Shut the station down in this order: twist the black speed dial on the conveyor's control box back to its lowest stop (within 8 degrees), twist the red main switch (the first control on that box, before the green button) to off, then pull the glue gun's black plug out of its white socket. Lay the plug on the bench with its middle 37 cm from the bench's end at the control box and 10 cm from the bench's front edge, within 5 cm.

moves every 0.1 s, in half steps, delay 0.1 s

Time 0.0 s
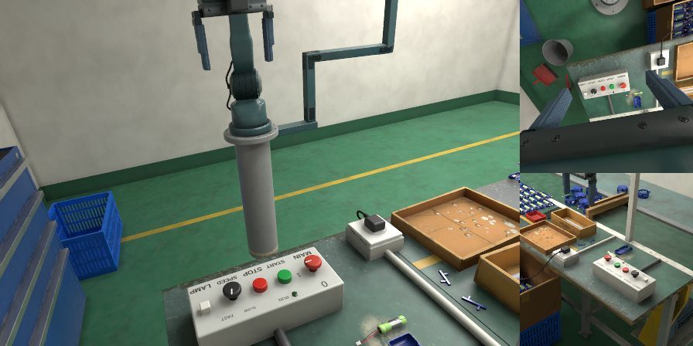C527 R484515403500600500594500533110

hold
R500502496500502500500
R498506489500506500500
R495512479500514500500
R494518470500520500500
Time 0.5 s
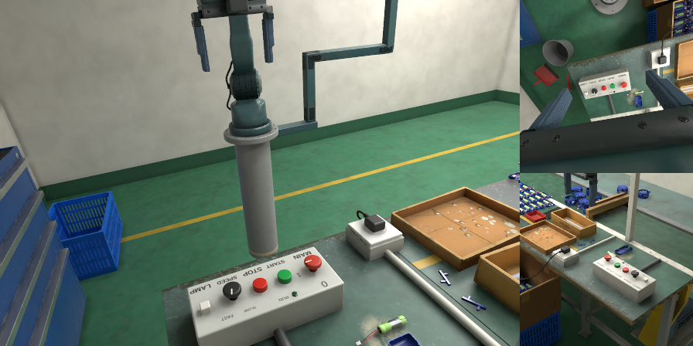C527 R484516402500600500595500531110

R491528458500526500500
R488536448500532500500
R486544441500536500500
R487548439500538500460
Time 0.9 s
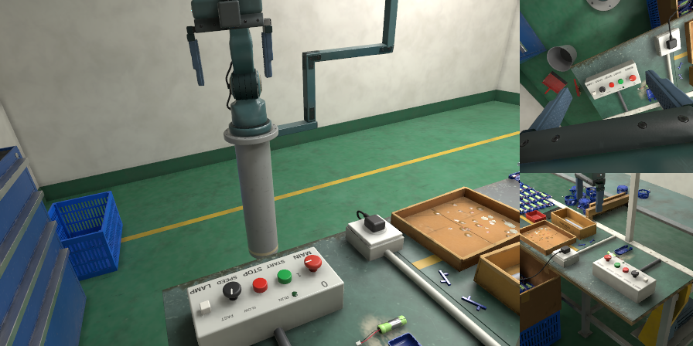C527 R482522394500600500599500512110

R487550439500538500460
R490550438498540499460
R491550441498540499460
R489550444500540500480
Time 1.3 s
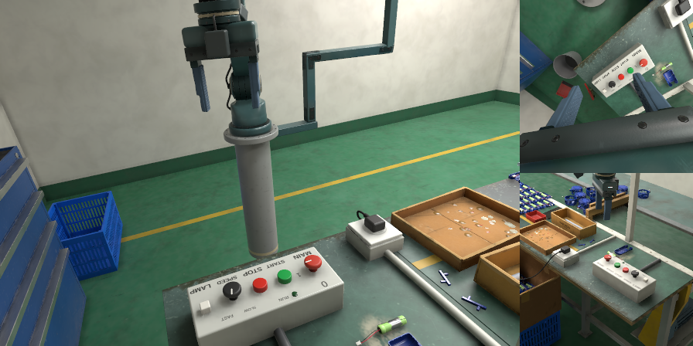C527 R480532381501600500599499486065

R490550449500540500500
R492552450499540502500
R495554451499540502500
R493556450500538500500
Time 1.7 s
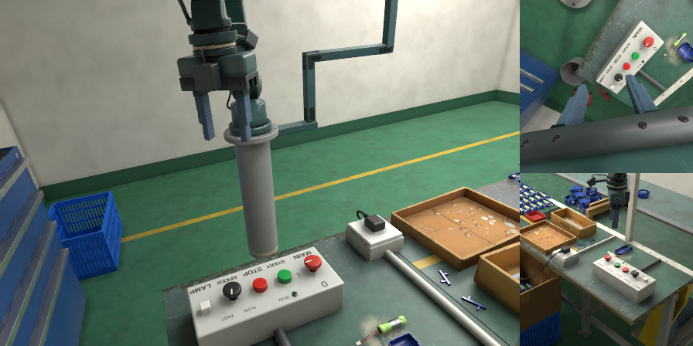C527 R478542371500600500592500460056

R493560452498538499500
R491564456498540499500
R493566457500540500500
R491566458500540500500
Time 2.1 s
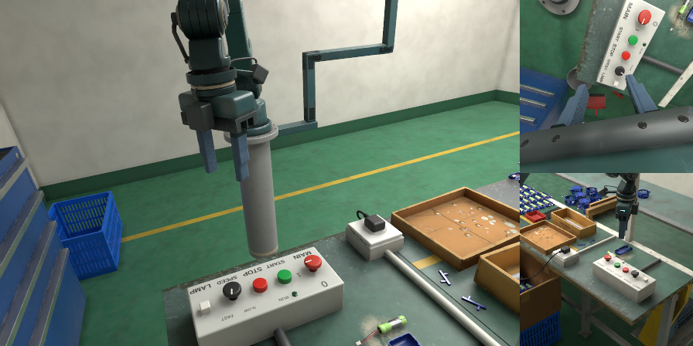C527 R477554362500600500577500437056

R492568460499538502500
R493570463497540501500
R495570468498538499500
R494568470498538499500
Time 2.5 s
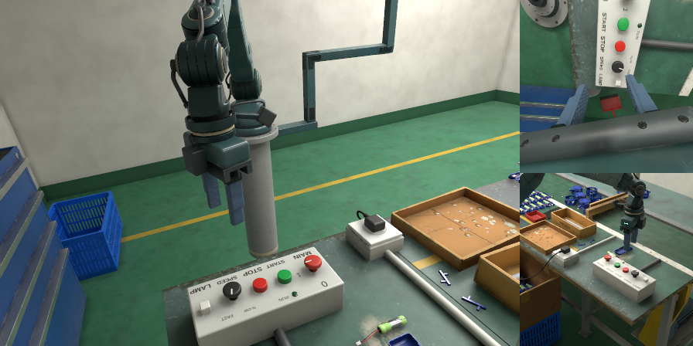C527 R475567355500600500558500419056

R494564476500534500500
R493554478500528500500
R495540485500522500500
R497530490500516500500
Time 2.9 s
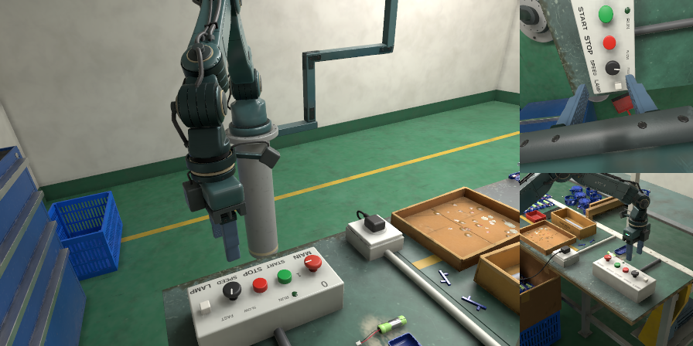C527 R474578350500600500541500409056

R500518496500510500500
hold
hold
hold
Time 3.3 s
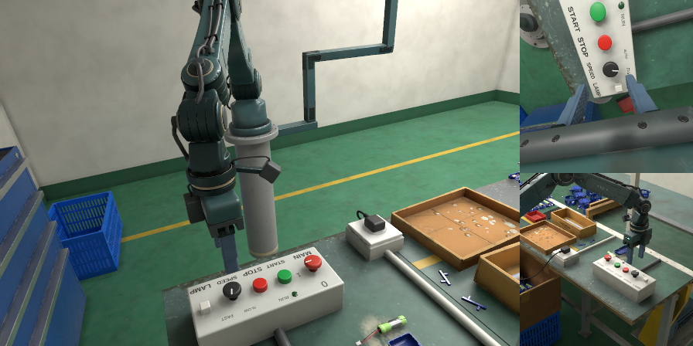C527 R474582349500600500533500406056

R501508498500500500488
R501518496
R502532494
R500540494
R500546494
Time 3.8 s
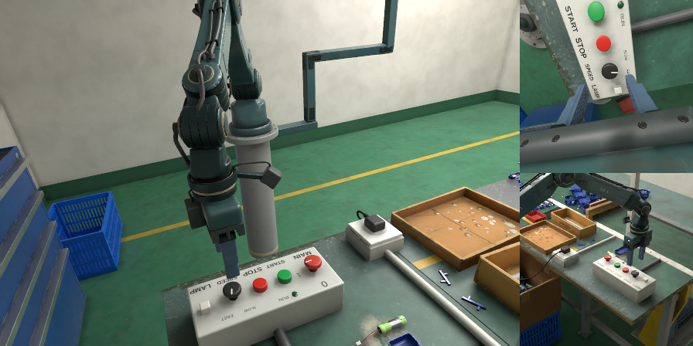C527 R474585348500600500533500406056

R502546494497500501500
R503546497
R503546497
R501542496
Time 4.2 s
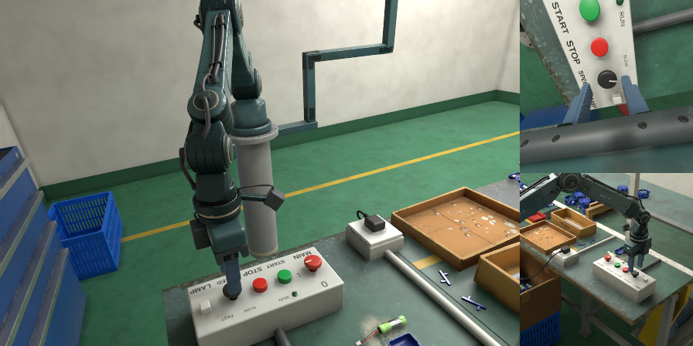C527 R475594347500600499533499406044

R501532498
R500518500
hold
hold
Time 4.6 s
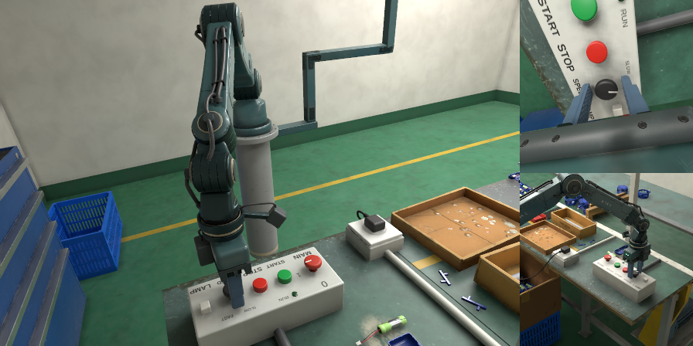C527 R475601347500600499533499406044

R498500499
R496498499500498500497
hold
R497500501
R499500502500500500497
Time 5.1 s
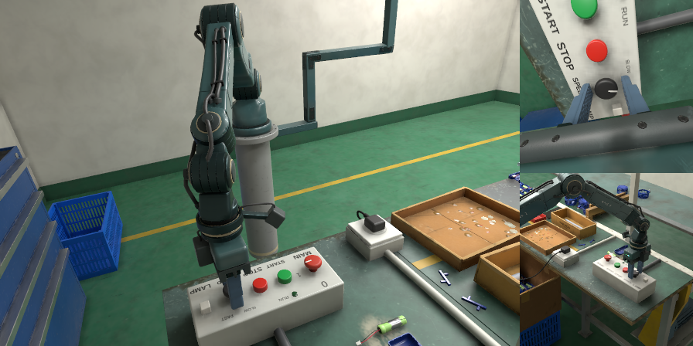C527 R474600347500600499534499406041

hold
R500500500500502500497
hold
R500500500500500500497
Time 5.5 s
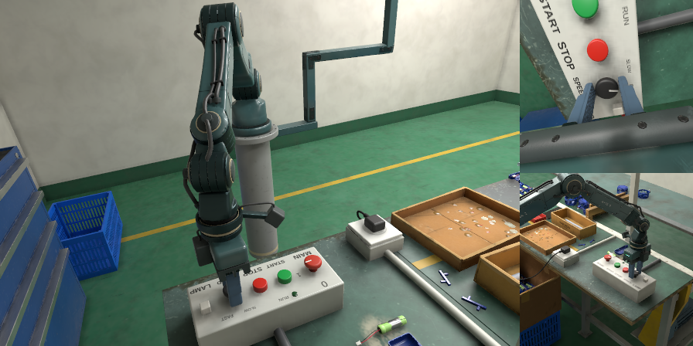C527 R474600347500600499534499406035

hold
R500500500500500500497
hold
hold
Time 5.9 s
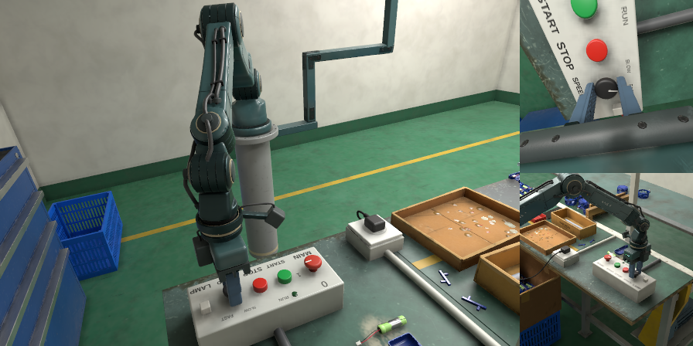C527 R474601347500600499533499406032

R500500500500496500500
R498500499500482500500
R498500499500466500500
R498500499500456500500
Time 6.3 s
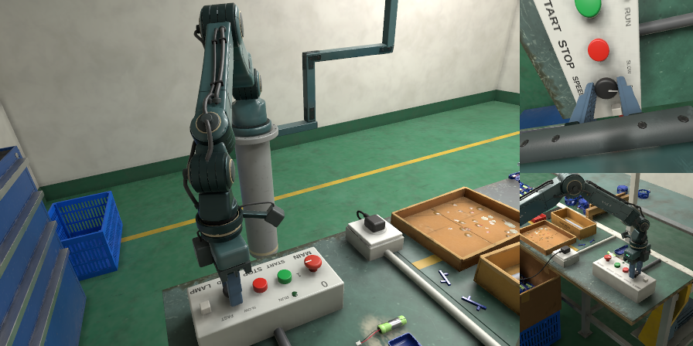C527 R474601347500600499540499408032

R498498499500452500500
R498498499500452500500
R496498499500452500500
R496498500500454500500
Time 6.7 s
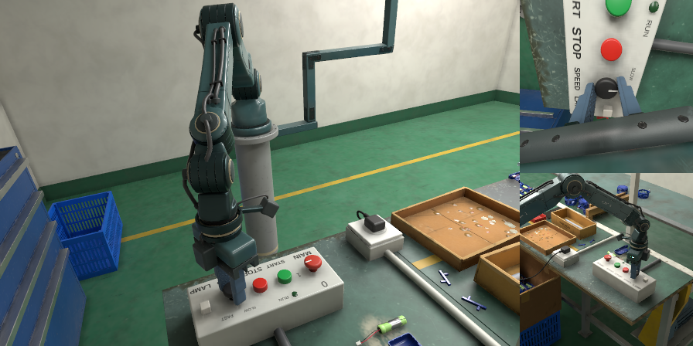C527 R474601347500600499564499423032

R496498499500454500500
R496498499499454502500
R496498499499452502500
R496498499499452502500
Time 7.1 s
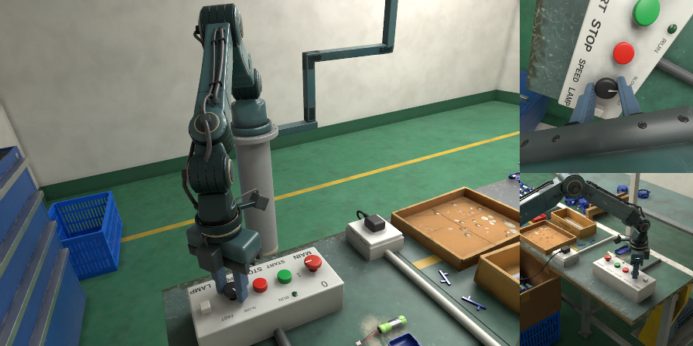C527 R474601347500600499587499450032

R496498500500456500500
R496498500500472500500
hold
R496498500499498502500
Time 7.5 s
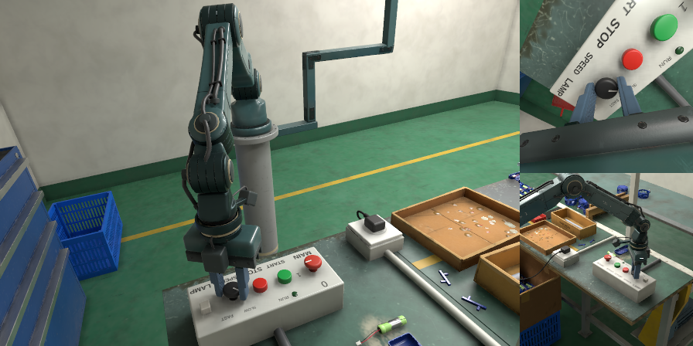C527 R474601347501600499596499473032

hold
hold
hold
R496498499502486501500
R496498499502470501500
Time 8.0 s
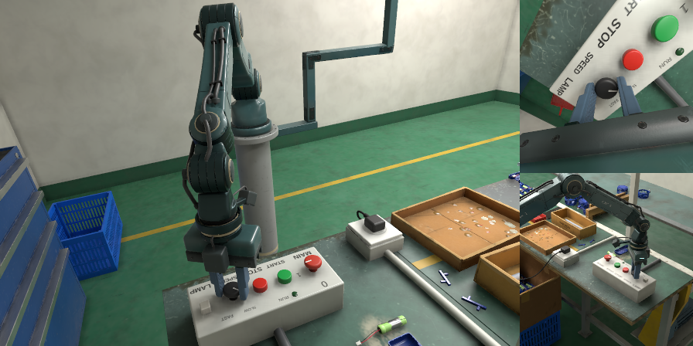C527 R474601347501600499597499475032

R496498499499458502500
R496498500499458502500
R497500503499456502500
R497500503500456500500
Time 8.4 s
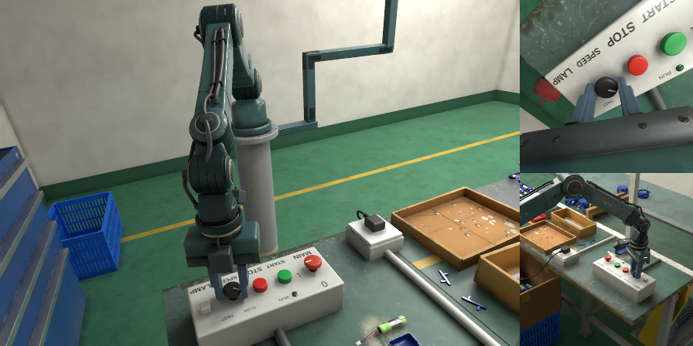C527 R474600347501600499600500501032

R497500503500456500500
R497500503502458501500
R497500503501456503500
R497500503501456503500
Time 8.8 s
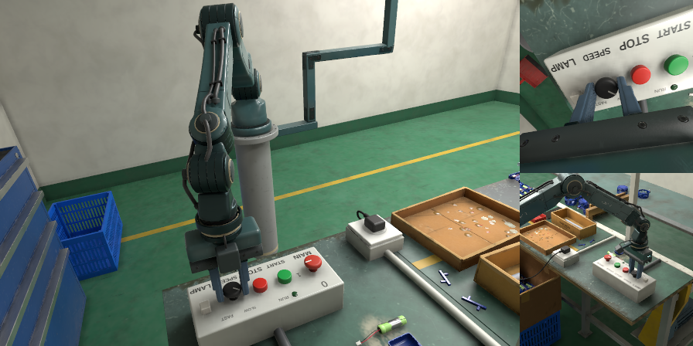C527 R474600347501600499596499530032

R497500503500456500500
R497500503500460500500
R499500504500474500500
hold
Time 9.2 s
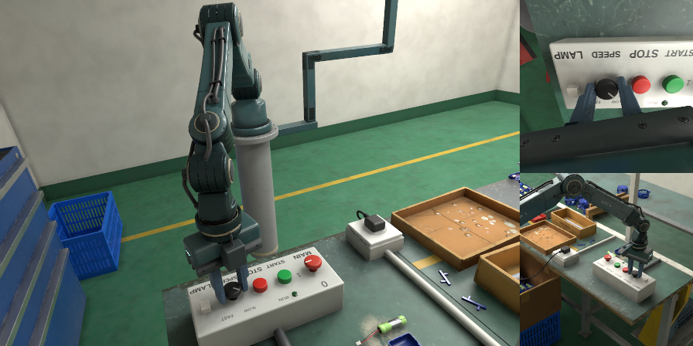C527 R474600347501600499584500555032

hold
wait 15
R500500500502498501495
hold
R500500500500490500500
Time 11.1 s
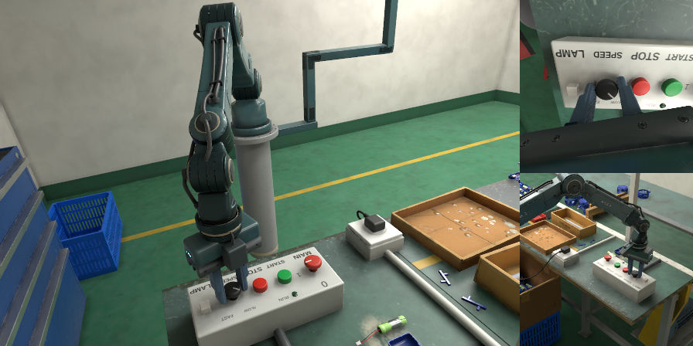C527 R474600347500600500582500557032

R500498500500482500500
R500498500500474500500
R500498500500474500500
R500498500500480500500
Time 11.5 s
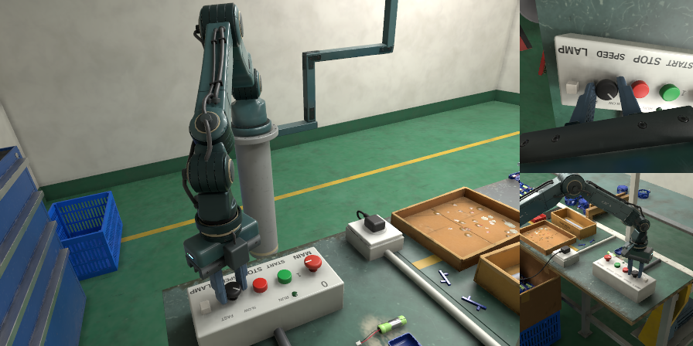C527 R474600347500600500576500566032

hold
R502498501500496500500
hold
hold
R502498501500498500514
R502498501500498500509
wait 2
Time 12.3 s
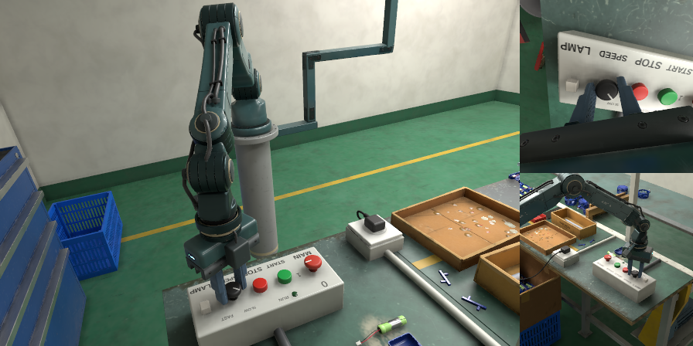C527 R474600347500600500572500570032

hold
hold
hold
hold
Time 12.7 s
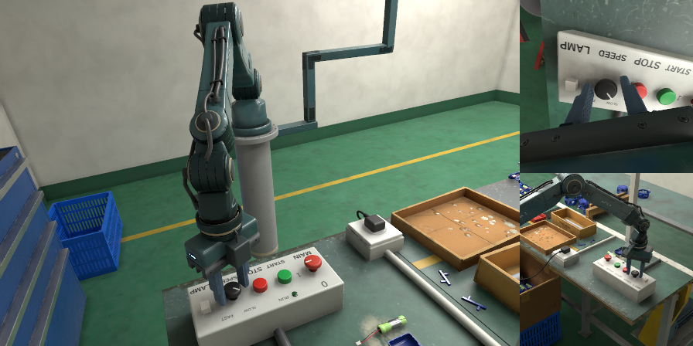C527 R474600348500600500571500570041

R500494500
R500482500
R500464500
R499452502
R499456502
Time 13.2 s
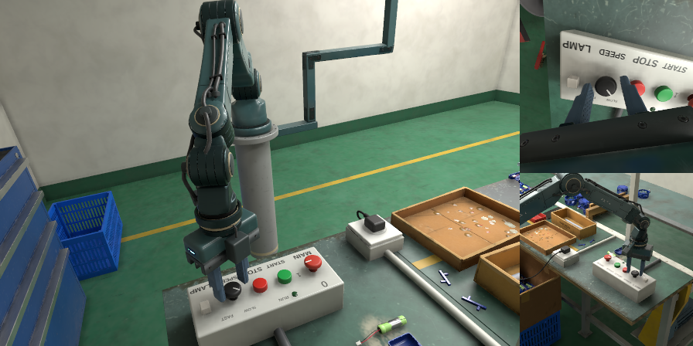C527 R474597348500600500571500570041

R497476501
R498494499500500500500
R500500500
hold
